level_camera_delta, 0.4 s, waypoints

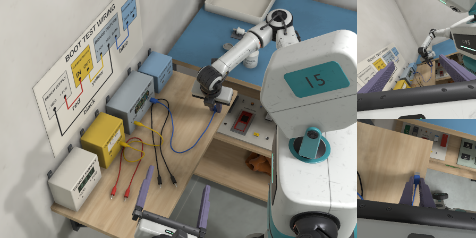R 111 1384 1255, 13 92 36, 94 0 -35, 16. L -16 1025 697, 17 7 98, 93 32 -19, 128. Camera 1427, -1 75 66, 100 1 0

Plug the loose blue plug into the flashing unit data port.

R475479523501469500484 L500500500
